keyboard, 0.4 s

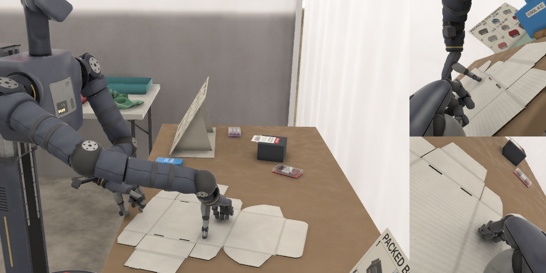R 30 721 1254, 2 100 4, 37 -4 93, 96, tips 15 -13 123, 21 106 124, 4 106 125, -13 107 122, -28 104 102. L -210 714 1303, 44 87 -24, -76 50 42, 29, tips 16 -17 107, 16 -78 107, 6 -44 74, -10 -40 66, -21 -39 60. Base. Camera 1516, 0 33 94, 100 -1 0

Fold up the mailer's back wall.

R> x4 thumb 1 1 0 middle -2 0 0 B -50 0 0.3
